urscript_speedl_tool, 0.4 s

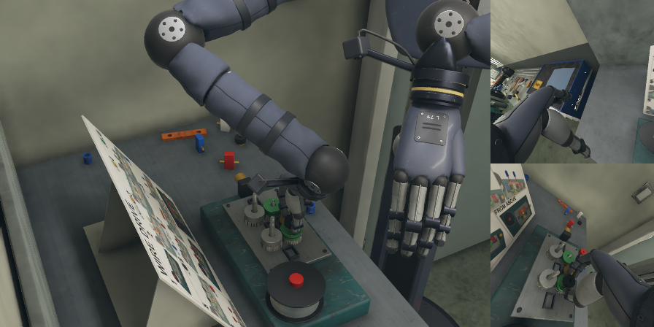R 90 761 797, 1 100 -1, -20 1 98, 27, tips 14 26 124, 24 68 125, 6 68 124, -10 41 57, -22 41 51. L 194 501 538, 0 100 0, 26 0 97, 96, tips 15 12 123, 21 -106 124, 4 -106 125, -13 -107 122, -28 -104 102. Camera 1739, 0 62 78, 100 0 0

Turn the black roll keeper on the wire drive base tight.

speedl(in_tool([0.001, -0.001, 0.001, -0.01, 0.01, -2.05]), a=5) # right
rq_move(202) # right
set_thumb([0.003, 0.011, 0.000]) # right
set_index([0.000, -0.008, 0.003]) # right
set_middle([0.000, -0.008, 0.003]) # right
set_ring([-0.001, -0.004, 0.024]) # right
set_little([0.001, -0.003, 0.021]) # right
speedl(in_tool([0.000, 0.000, 0.000, 0.00, 0.00, 0.00]), a=5) # left
rq_move(0) # left
set_thumb([0.000, 0.000, 0.000]) # left
set_index([0.000, 0.000, 0.000]) # left
set_middle([0.000, 0.000, 0.000]) # left
set_ring([0.000, 0.000, 0.000]) # left
set_little([0.000, 0.000, 0.000]) # left
